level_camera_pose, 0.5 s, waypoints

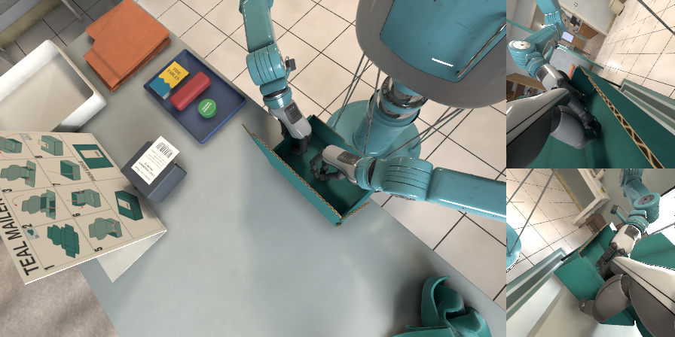R 5 636 271, -18 98 -12, 66 3 -75, 17, tips 15 32 122, 19 64 124, 4 64 123. L 77 644 182, -37 92 -13, 62 14 -77, 0, tips 11 -39 123, 22 -46 124, 4 -51 125. Base. Camera 1463, -15 94 30, 99 15 0
R501659318482598488566503425017t500500500i500500500m500500500 L519661296463592487562514423000t500500500i500500500m500500500 B500500500

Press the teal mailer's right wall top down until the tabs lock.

R501659317482598488566503425030t500492502i502504501m500505502 L521665295466593486563512423000t502497499i502495502
